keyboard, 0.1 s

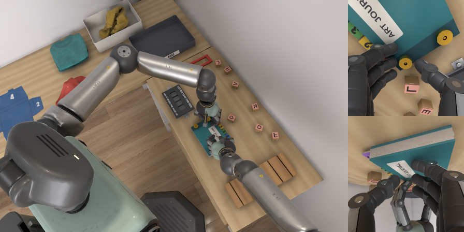R 31 1038 403, -13 74 66, -98 1 -21, 16, tips 0 -18 145, 23 16 147, 0 16 146, -23 16 147. L -7 1048 517, -1 100 0, -97 -1 23, 26, tips 0 23 145, 23 -21 146, 0 -21 146, -23 -20 147. Base. Camera 1892, -14 88 45, 99 15 0

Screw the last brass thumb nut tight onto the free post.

L> q12 x1 thumb 0 -2 -1 index 0 2 0 middle 0 2 0 ring 0 2 0
